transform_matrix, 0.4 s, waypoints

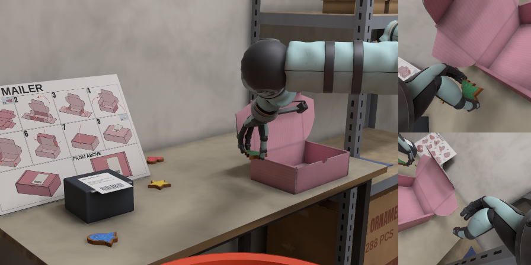R 561 -228 230, 15 16 -98, 89 41 20, 29, tips 13 18 104, 18 60 105, 3 60 105. L 566 160 104, 0 0 -100, -98 22 0, 55, tips 13 -6 105, 18 -73 105, 3 -74 105. Base. Camera -271 1108 471, 72 -65 -25, -67 -74 1
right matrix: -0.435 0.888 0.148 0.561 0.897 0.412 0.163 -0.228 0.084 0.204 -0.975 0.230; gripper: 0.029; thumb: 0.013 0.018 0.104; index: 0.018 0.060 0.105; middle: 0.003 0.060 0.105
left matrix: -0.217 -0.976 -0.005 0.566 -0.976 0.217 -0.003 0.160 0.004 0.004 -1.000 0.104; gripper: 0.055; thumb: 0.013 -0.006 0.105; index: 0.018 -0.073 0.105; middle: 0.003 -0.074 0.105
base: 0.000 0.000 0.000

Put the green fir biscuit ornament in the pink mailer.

right matrix: -0.435 0.888 0.148 0.561 0.896 0.412 0.164 -0.228 0.084 0.204 -0.975 0.230
left matrix: -0.186 -0.983 0.003 0.550 -0.983 0.186 -0.001 -0.004 0.000 -0.003 -1.000 0.108; gripper: 0.040; thumb: 0.013 -0.018 0.105; index: 0.017 -0.067 0.105; middle: 0.004 -0.069 0.105
